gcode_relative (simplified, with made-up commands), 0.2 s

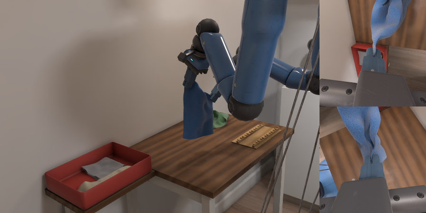R 467 -91 233, 26 64 -72, 96 -28 10, 3. L 483 42 323, 42 0 -91, -88 22 -41, 2. Base. Camera -375 1067 702, 66 -67 -33, -72 -69 -5

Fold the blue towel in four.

T1 G91 G1 X0.3 Y0.0 Z0.6 A0.0 B0.0 C0.0 S28.8
T2 G91 G1 X0.0 Y0.0 Z0.0 A0.0 B0.0 C0.0 S3.5
